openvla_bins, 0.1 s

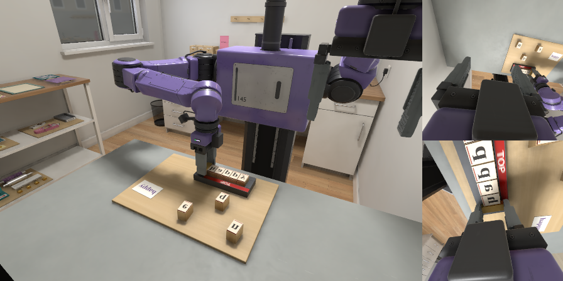R -14 76 700, -1 89 46, -47 40 -79, 47. L 187 -31 298, -1 89 46, -88 -22 41, 94. Camera 436, 1 -89 -46

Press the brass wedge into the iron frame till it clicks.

128 130 129 128 128 128 101 128 128 128 128 128 128 255
